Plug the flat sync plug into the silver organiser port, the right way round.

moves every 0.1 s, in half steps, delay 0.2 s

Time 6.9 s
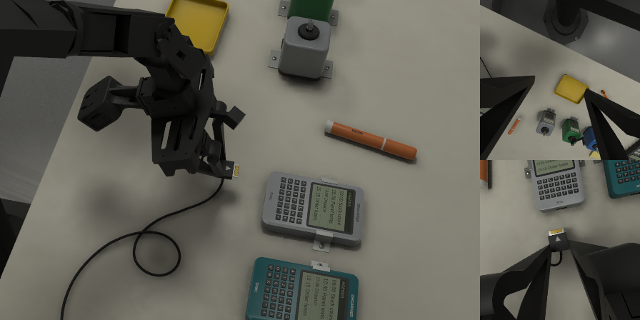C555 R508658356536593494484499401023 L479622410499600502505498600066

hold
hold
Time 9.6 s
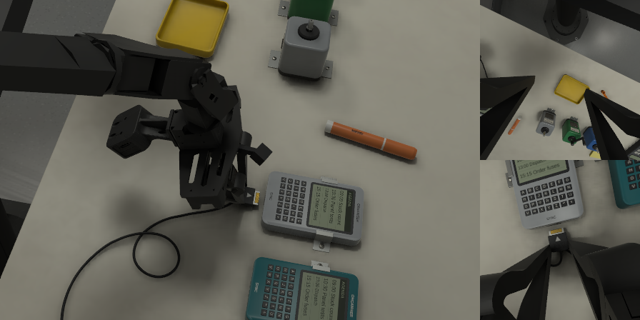C555 R516664352532595497480504402023 L479622410499600502505498600066

R518484502
R517484505
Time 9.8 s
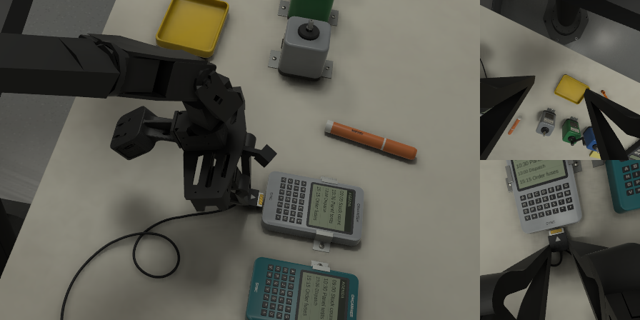C555 R516664351532595497480504402023 L479622410499600502505498600066

R517484505
R519484506
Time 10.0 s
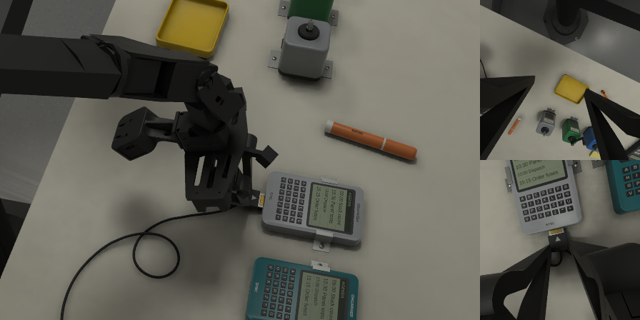C555 R517664351532595497479504402023 L479622410499600502505498600066

R521484505502500495500
R522482503
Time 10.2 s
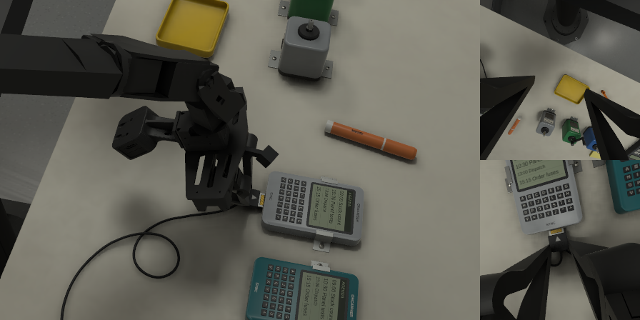C555 R517665351531595497479504402023 L479622410499600502505498600066

R526482502
R527480497
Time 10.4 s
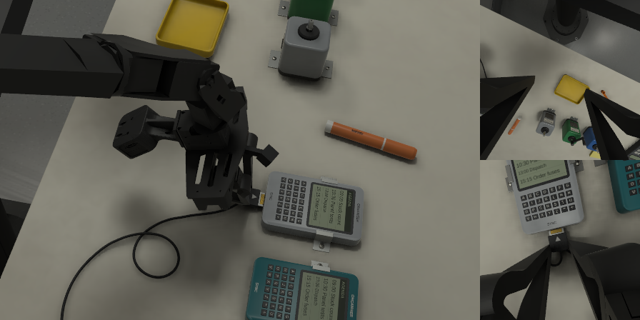C555 R517665352531595497479504402023 L479622410499600502505498600066

R528480496502502493500
R528480495
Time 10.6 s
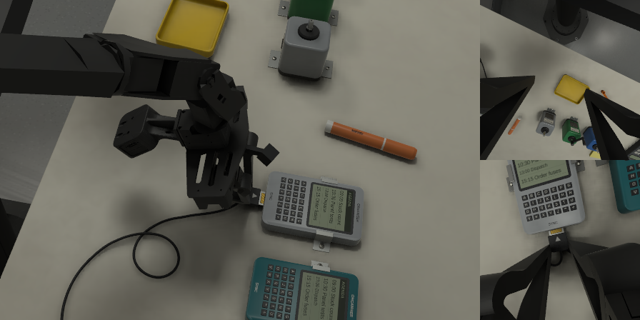C555 R517665352531595497480504402023 L479622410499600502505498600066

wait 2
R532474495505502490500
R536472494
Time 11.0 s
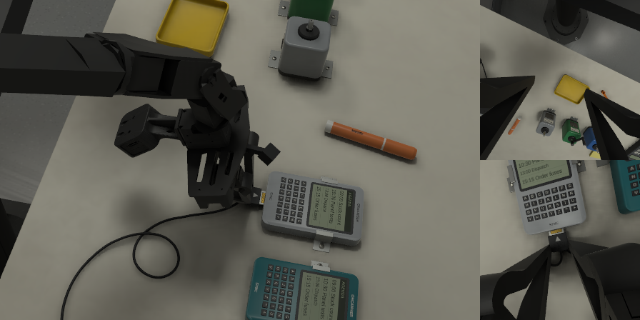C555 R517665352531595497479504402023 L479622410499600502505498600066

R533478478504506492500
R530486464501508497500
R531486462
R534484465501508496500
R541474477503506490500
